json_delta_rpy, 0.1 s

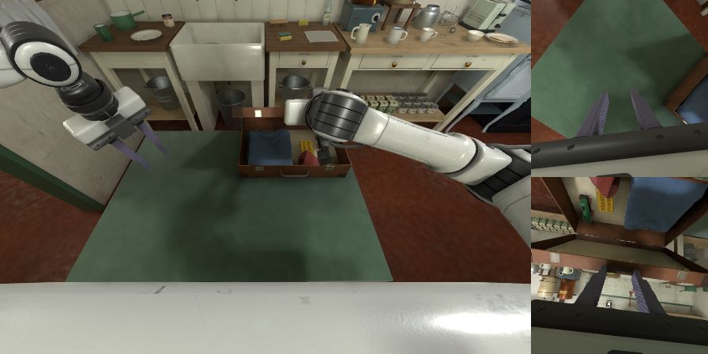R 584 -103 263, 85 1 -52, -1 100 0, 50. L 464 304 201, 18 0 -98, 75 -65 14, 45. Base. Head 0 55. Camera 143 1 560, 57 0 -82, 0 -100 0

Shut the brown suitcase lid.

{"right": {"position": {"x": -1.5, "y": 0.0, "z": -1.8}, "grip": 0.37}}
